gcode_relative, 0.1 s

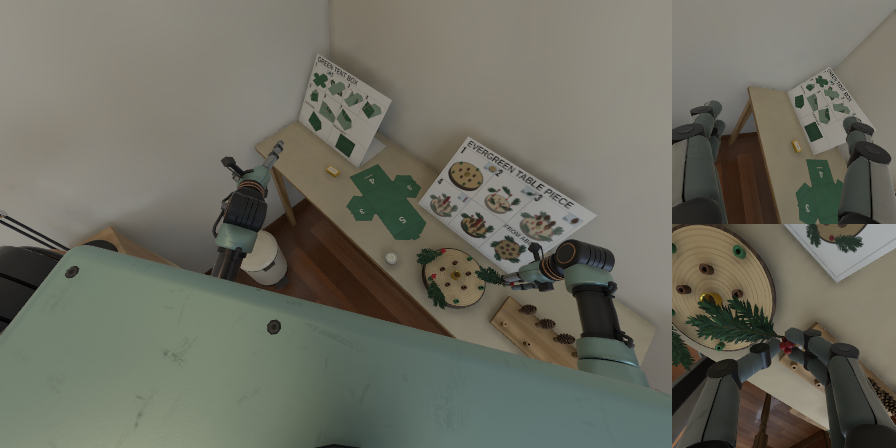R 419 -455 127, 1 3 -100, 18 -98 -3, 5, tips 0 -11 145, 12 10 146, -12 11 146. L 514 330 350, 86 34 -38, 49 -73 47, 126, tips 0 75 145, 12 -74 147, -12 -74 147. Base. Camera 114 14 873, 45 11 -89, 24 -97 0

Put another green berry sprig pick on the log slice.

T1 G91 G1 X10.7 Y9.5 Z0.4 A-0.2 B0.0 C-4.0 S0.0
